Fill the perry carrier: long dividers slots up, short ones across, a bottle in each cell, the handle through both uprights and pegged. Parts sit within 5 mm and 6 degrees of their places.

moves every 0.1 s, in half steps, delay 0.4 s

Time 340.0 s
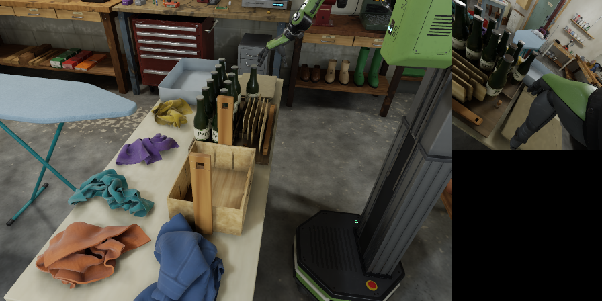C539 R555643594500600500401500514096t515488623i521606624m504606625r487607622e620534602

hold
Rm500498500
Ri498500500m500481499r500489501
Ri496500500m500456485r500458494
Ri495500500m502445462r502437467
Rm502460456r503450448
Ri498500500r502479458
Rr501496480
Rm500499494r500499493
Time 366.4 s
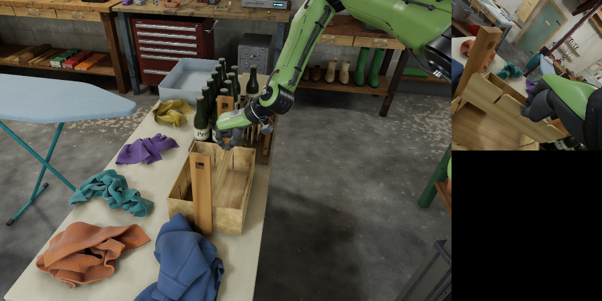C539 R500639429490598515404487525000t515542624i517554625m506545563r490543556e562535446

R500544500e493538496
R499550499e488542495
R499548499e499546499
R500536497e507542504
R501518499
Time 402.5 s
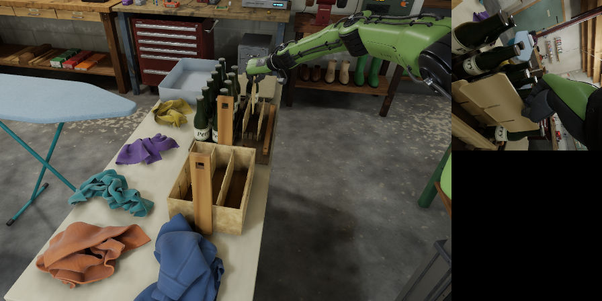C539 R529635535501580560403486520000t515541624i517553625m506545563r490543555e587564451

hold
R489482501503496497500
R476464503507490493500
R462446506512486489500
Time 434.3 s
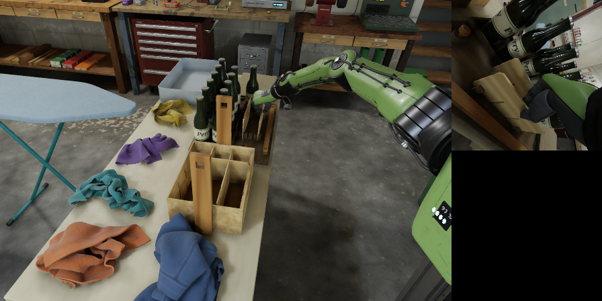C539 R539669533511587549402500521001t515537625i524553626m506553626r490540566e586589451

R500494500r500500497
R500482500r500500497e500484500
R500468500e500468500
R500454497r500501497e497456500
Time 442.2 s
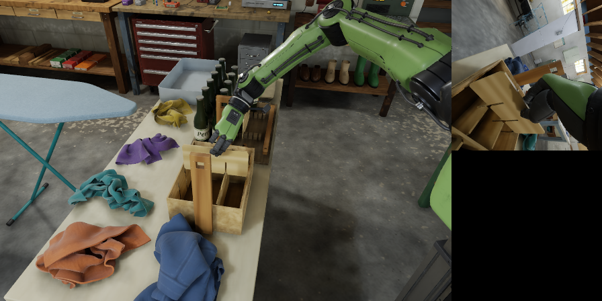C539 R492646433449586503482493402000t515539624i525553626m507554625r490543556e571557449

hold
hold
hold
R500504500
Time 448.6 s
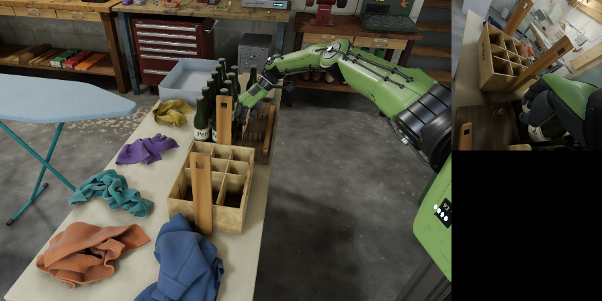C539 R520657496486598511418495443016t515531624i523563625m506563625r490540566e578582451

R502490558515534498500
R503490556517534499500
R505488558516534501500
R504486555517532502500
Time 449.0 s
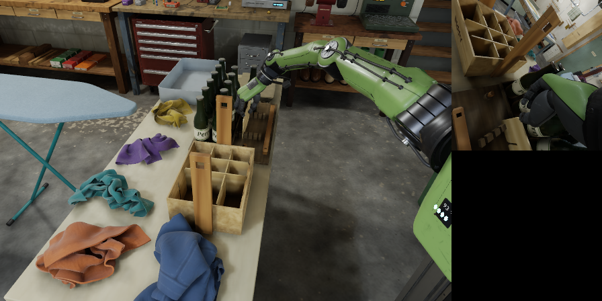C539 R520655509495597523406503465016t515531624i523563625m506563625r490540566e577580451

R504486555517532502500
R504486552519532503500
R505486548517528505500
R505486539516522503500
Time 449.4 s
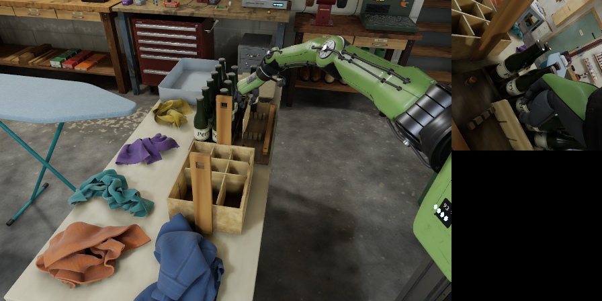C539 R521652521502594534401506490016t515531624i523563625m506563625r490540566e575579450

R506488529513518504500
R502490518510512504500
R503496511506508503500
R503498508
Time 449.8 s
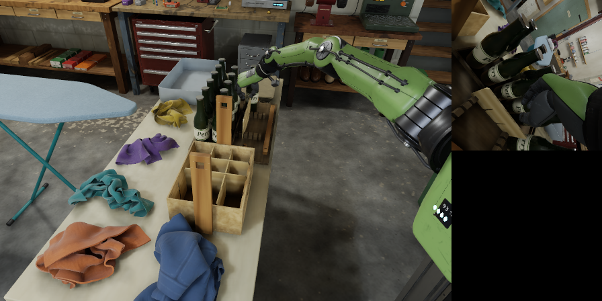C539 R522649532508589544401503512016t515531624i523563625m506563625r490540566e574579450

R500498503503502500500
hold
R499498499500500500500
hold
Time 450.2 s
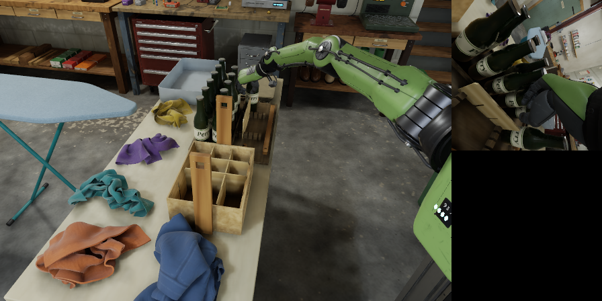C539 R523648536510587548402500520016t515531624i523563625m506563625r490540566e573579450

R500500500
hold
R501508499e500508500
R501524499e500524500
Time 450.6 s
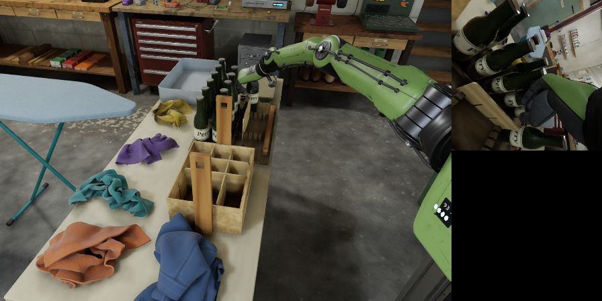C539 R523648536510587549402500521016t515531624i523563625m506563625r490540566e573579450

R500540500e500538500
R499552501e501546501
R499556501e503548500
R500554500e503546500
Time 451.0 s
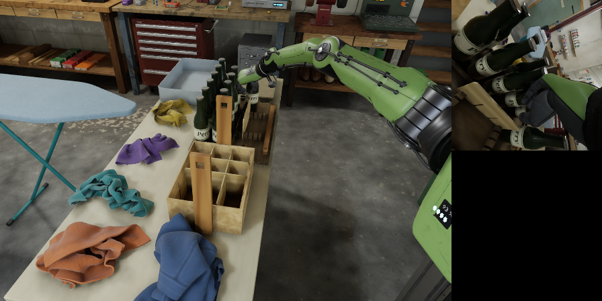C539 R523649536510587549402500521016t515531624i523563625m506563625r490540566e573579450

R500550500e500546500
R499544501e500546500
R497536503e497544500
R499520501e496530499
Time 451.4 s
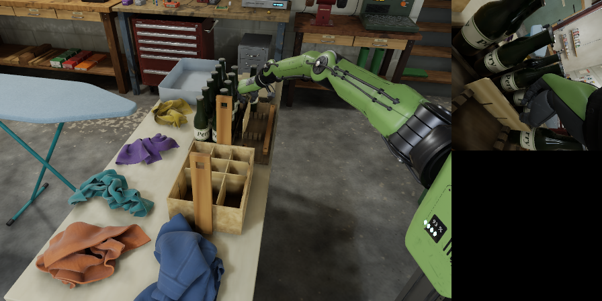C539 R523660536510586549402500521016t515531624i523563625m506563625r490540566e573589450

R500506500
hold
hold
hold
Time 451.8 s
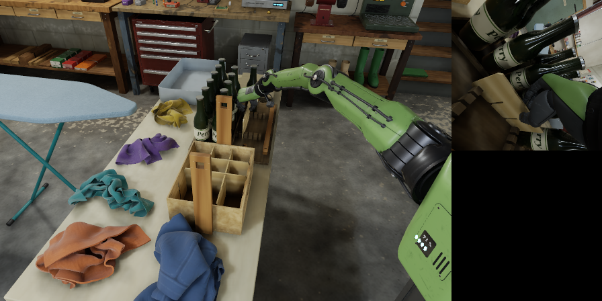C539 R523669536510587549402500521016t515531624i523563625m506563625r490540566e573599450

hold
Rt500505500i500496500m500495500
hold
Ri500496500m500495500
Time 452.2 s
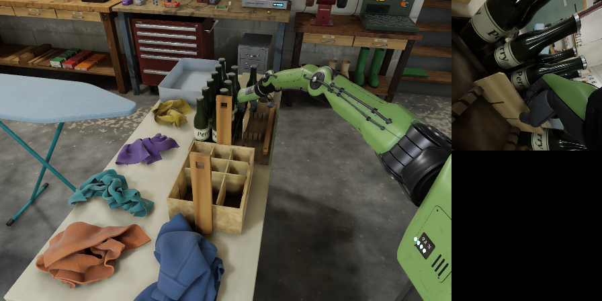C539 R523669536510587549402500521016t515531624i523563625m506563625r490540566e573600450

Rt500504500i500496500m500495500
Rt500504500i500496500m500495500
Rt500504500i500495500m500495500
Rt500499500i500495500m500499500
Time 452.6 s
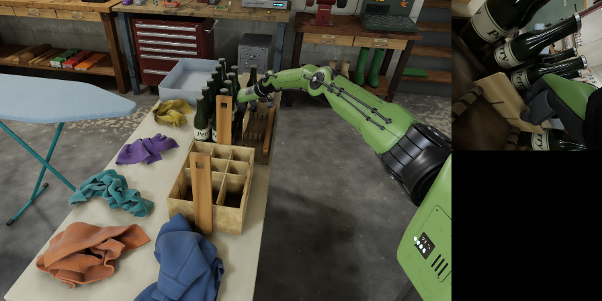C539 R523669536510587549402500521009t515535624i523559625m506559625r490540566e573600450

Ri500495500
Rt500507498i500499499m500497498r500500499
Rt501514495i499498498m499494497r500500497
Rt501518494i499496497m499493497
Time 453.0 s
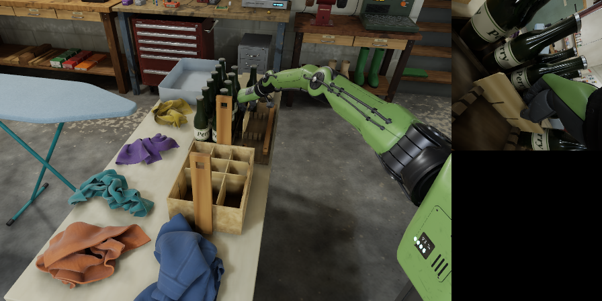C539 R523669536510587549402500521002t515538625i524555626m507554626r490540566e573600450

Rt501515495r500500497
Ri498494498r500500497
Rt502513495m500492496
Rr500500497
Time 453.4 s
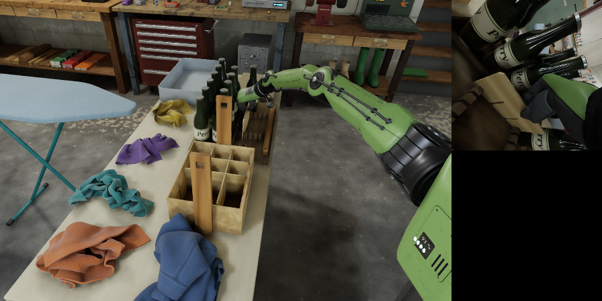C539 R523669536510587549402500521000t515539624i524554625m506554625r490540564e573600450

hold
Rr500501497
R500496500
R500486500e500488500
R500474500r500501499e500474500
R500460497e500462500
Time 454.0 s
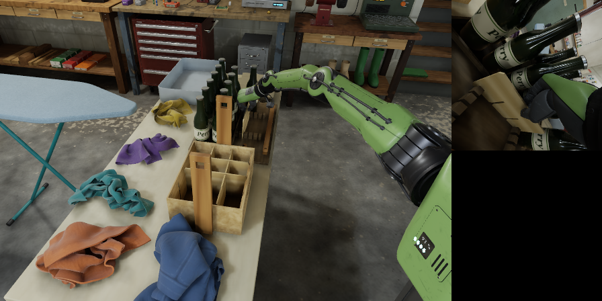C539 R523669536510587549402500521000t515539624i523554625m507554625r490540559e573600450

R500452497e499456499
R500442497t501513495r500501499e496452499
R501444499e497454500
R501448499e499454499
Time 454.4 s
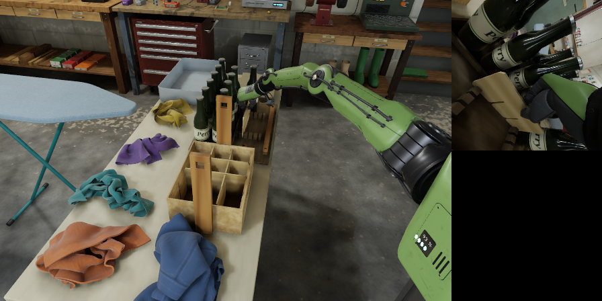C539 R523666537510587549402500521000t515539624i523554625m507554625r490541557e573598450

R503454497e500454500
R501452496e500454500
R500452497e500454500
R500450497e499454499
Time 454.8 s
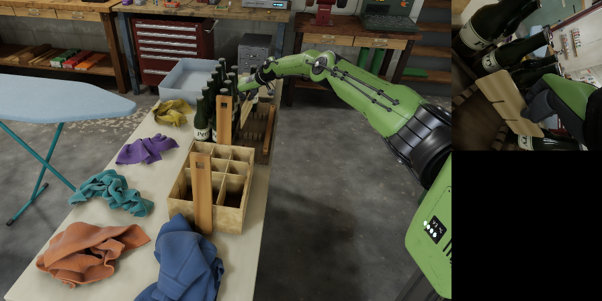C539 R523655537510587548402500520000t516539624i523554625m507553625r490543556e572588450

R500450497e499454499
R500450497e500454500
R503450497e500454500
R503454497e500454500
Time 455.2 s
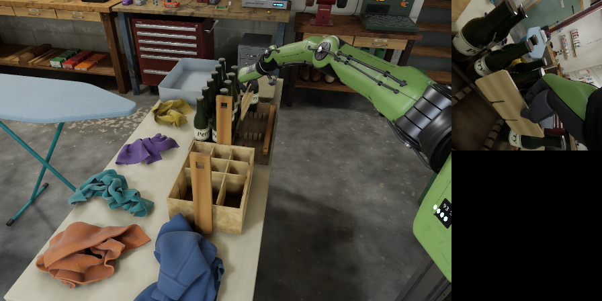C539 R523645537510587548402500520000t516539624i523554625m507553625r490543556e573578450

R503454497e500454500
R500460497e501456501
R500470497e501462501
R500484497e501478501
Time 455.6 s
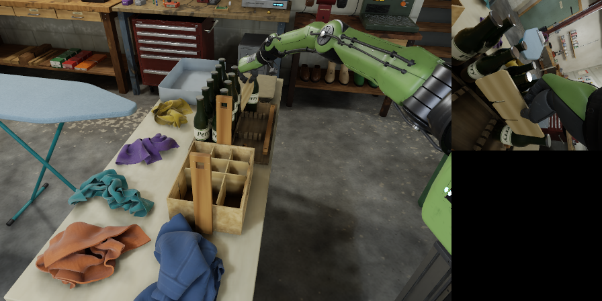C539 R523635537510587548402500520000t516539624i523554625m507553625r490543556e572568450

hold
hold
hold
hold
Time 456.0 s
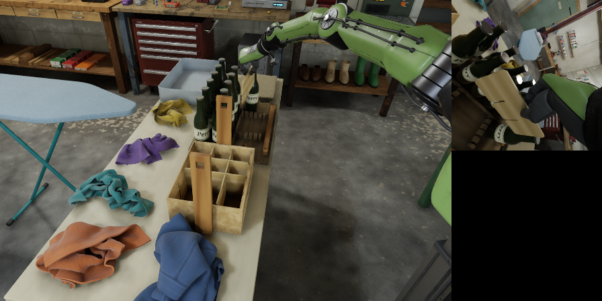C539 R523627536510587549402500521000t516539624i523554625m507553625r490543556e573558450

hold
R492482500503494500500
R477464501504488498500
R465446501507482498500
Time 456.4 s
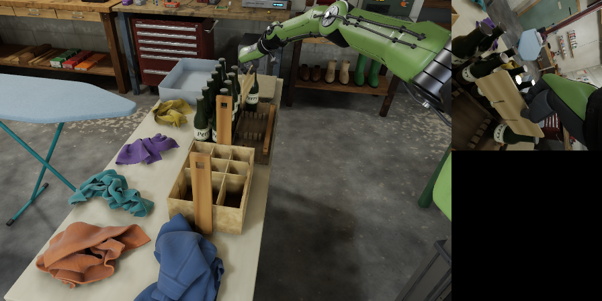C539 R523627536510587549402500521000t516539624i523554625m507553625r490543556e573558450

R455436497508478500500t500513496
R443428486507472501500
R435432474506470503500
R427444459502468504500
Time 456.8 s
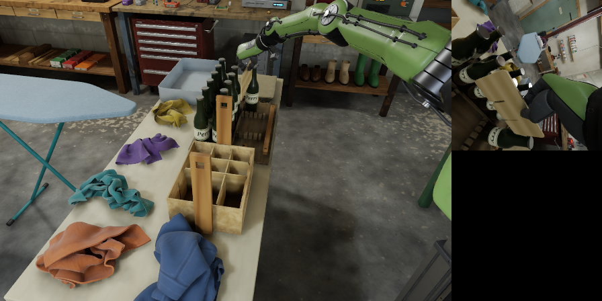C539 R520622537508586551401500515000t516539624i523554625m507553625r490543556e572557450

R423460445497468506500
R426478433493468507500
R429490426492470509500
R435498420491472508500
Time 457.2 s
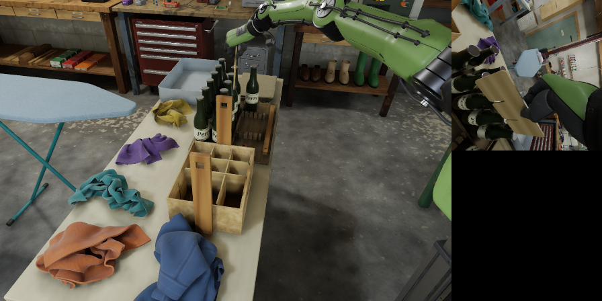C539 R507608533496583556400499495000t515539624i523554625m507553625r490543556e568553448

R439502416491472508500
R447508412492470506500
R453514409490470505500
R461520406492470503500
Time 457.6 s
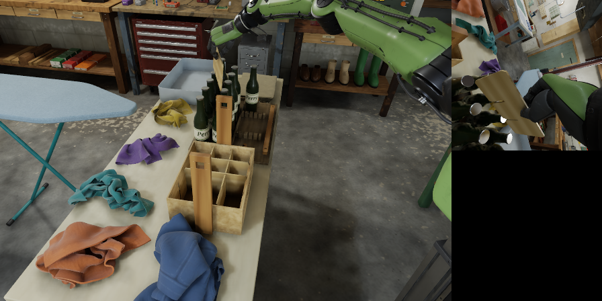C539 R491604518480585549404493473000t515539624i523554625m507553625r490543556e566548447

R468524404495470503500
R475528402497468500500
R483534402499466499500
R489536401500466497500
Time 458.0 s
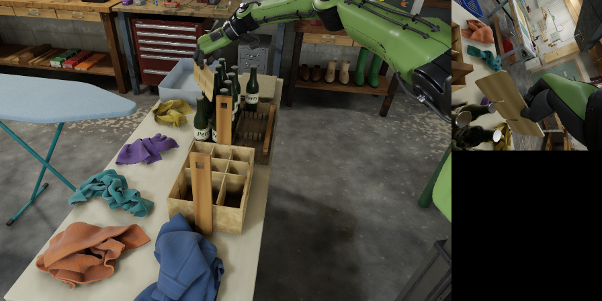C539 R480606499468587538412488454000t515539624i523554625m507553625r490543556e566546447

R496540402500466497500
R503542404501466496500
R508542405503466497500
R512540403504466498500
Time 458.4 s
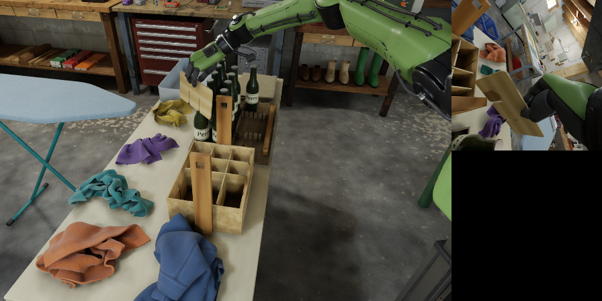C539 R475613479460587529425487435000t515539624i523554625m507553625r490543556e567545447

R515540403504466498500
R520538403504466498500
R524538404504466498500
R529536405506466500500
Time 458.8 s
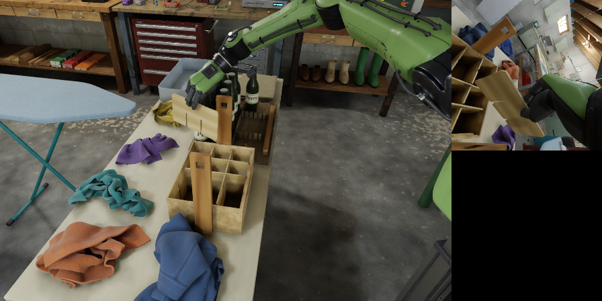C539 R476622458456588520443490419000t515539624i523554625m507553625r490543556e567546447

R532534408506468500500
R531528418506472500500
R529522429504476501500
R523514448504480501500
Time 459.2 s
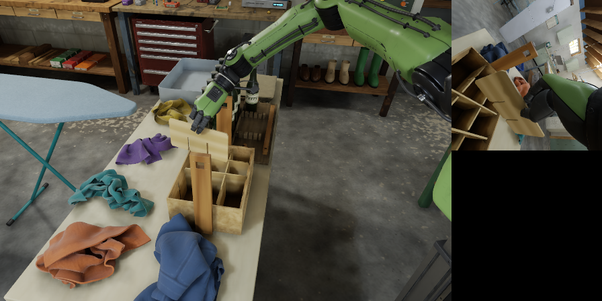C539 R480631438453588512464494407000t515539624i523554625m507553625r490543556e566546447

R518510462504486501500
R513506474501490501500
R509504484
hold
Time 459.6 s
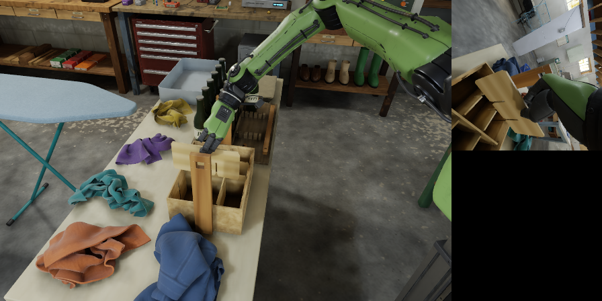C539 R486636421451587506483498401000t515539624i523554625m507553625r490543556e565545447

hold
hold
hold
R499500499
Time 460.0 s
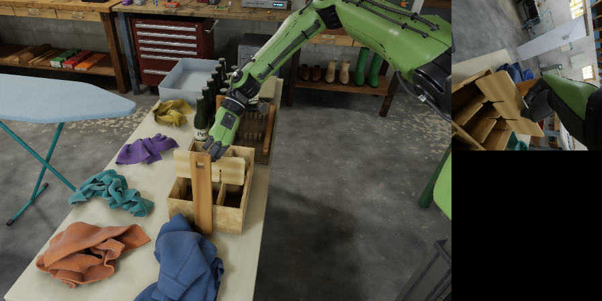C539 R489638416450586504489499401000t515539624i523554625m507553625r490543556e564545446

R499510499e499510499
R500526500e499526499
R500542500e500538500
R499552499e500546500
R499552499e500548500
R499546499500498500500t499512495i500495498e499544499
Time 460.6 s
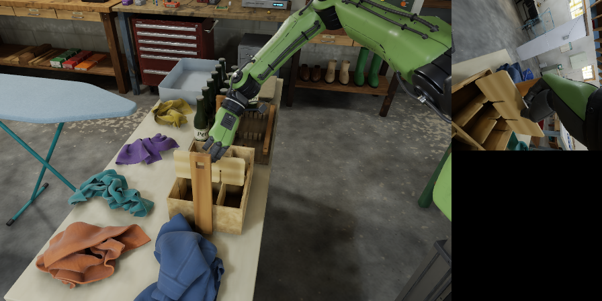C539 R489638416450586504489499401000t515539624i523554625m507553625r490543556e564546446

R499532499e499536499
R499514499e499518499
hold
hold
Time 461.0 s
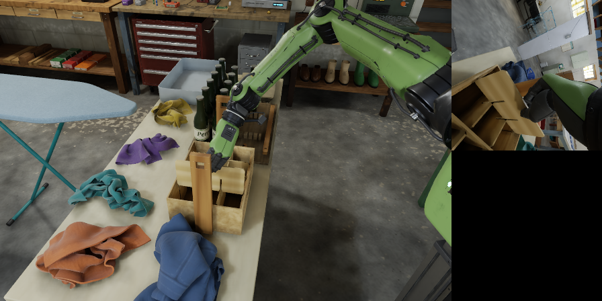C539 R489648416450586505489499401000t515539624i523554625m507553625r490543556e564555446

hold
R500500500
R500502500
R500512500e500512500
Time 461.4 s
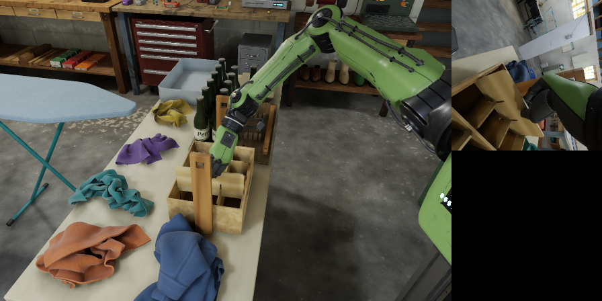C539 R489652416450586504490499401000t515539624i524554625m507553625r490543556e564560446

R500528500e500528500
R499544499e500542500
R497552500e500548500
R499556499e501548501
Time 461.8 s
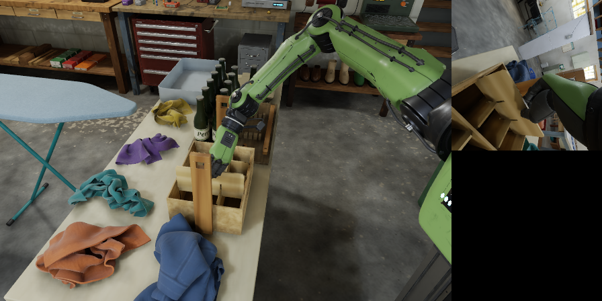C539 R489653416450586504490499401000t515539624i524554625m507553625r490543556e564560446

R499552499e501548501
R497542497e500544500
R496526499e499532499
hold
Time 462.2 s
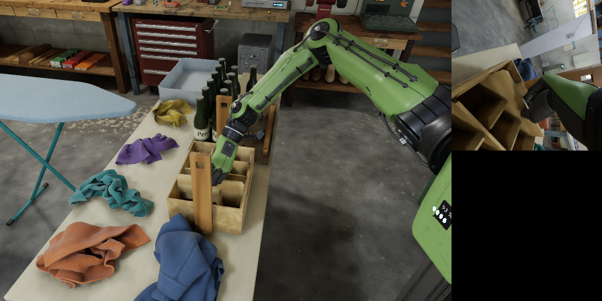C539 R489662417450586505489500401000t515539624i524554625m507553625r490543556e564567446

hold
hold
hold
hold
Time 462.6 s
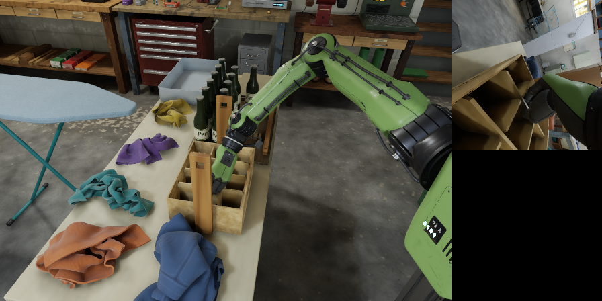C539 R489669416450586504490499401000t515539624i524554625m507553625r490543556e564577446

Rt500507498i499497499m499496498
Rt500501500i500499500m500499500
Rt500499500i500501500m500501500
Rt500498500i500503500m500503500
Rt500497500i500504500m500504500
Rt500496500i500504500m500504500
Rt500498500i500503500m500504500r500499502
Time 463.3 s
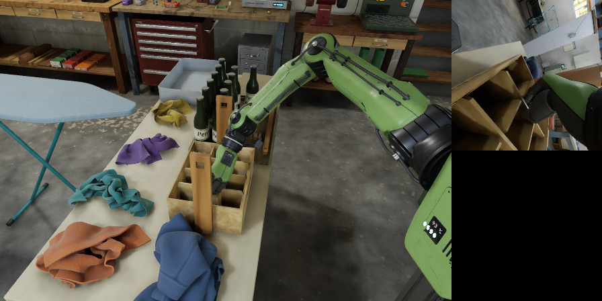C539 R489669416450586504490499401001t515538624i524555625m507553625r490543556e564577446

Rt500499500m500503500r500499505
Rt500499500i500501500r500498506
Rr500498506
Rr500499505
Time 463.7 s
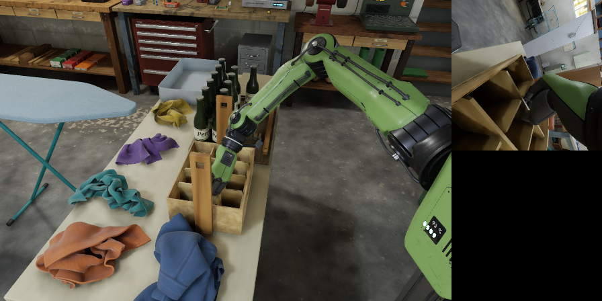C539 R489669416450586504490499401009t515534624i524559625m507558625r490543556e564577446

hold
hold
R500498500r500500501
R500492500e500492500
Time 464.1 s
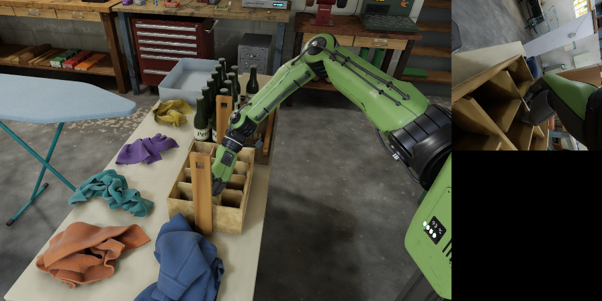C539 R489669416450586504490499401012t515533624i524560625m507560625r490540563e564577446

R500480500e500480500
R501470499e500470500
R501460499e500462500
R501452499e500456500
R503442500e499452499
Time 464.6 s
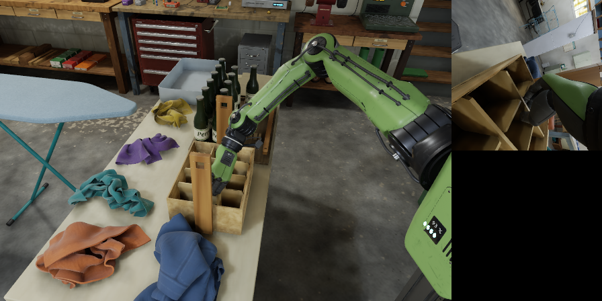C539 R489669416450586504490499401012t515533624i524560625m507560625r490540566e564576446

R503444500e499452499
R503446500e500452500
R506452500e500454500
R506450500e500454500
